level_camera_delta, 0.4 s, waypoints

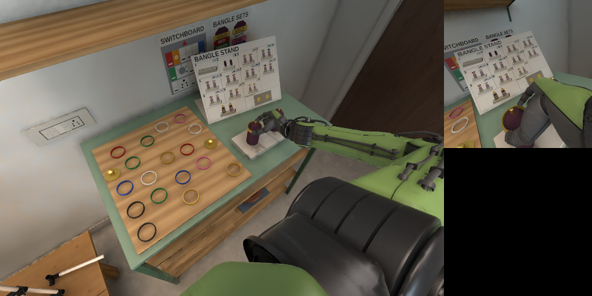R 136 586 548, -71 67 21, 27 -1 96, 36, tips 16 12 124, 15 81 125, 6 45 63, -10 43 56. Base. Head -37 53. Camera 706, 0 80 60, 100 0 0

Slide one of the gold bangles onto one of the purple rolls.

R500526500500514500485t501511499i500490499m500500500r500500500 B500500500
